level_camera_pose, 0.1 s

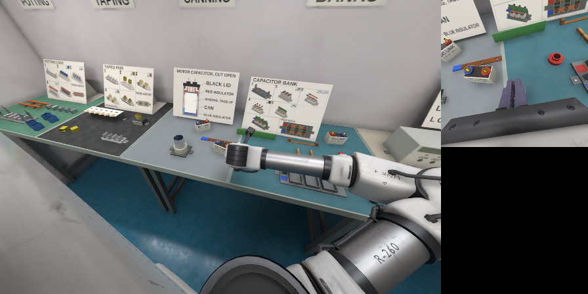R 95 444 451, 20 67 72, 96 -1 -26, 4. Base. Camera 536, 0 67 74, 100 0 0
R524611363520567572596499474004 B500500500

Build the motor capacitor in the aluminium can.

R519602365517567573597499477000
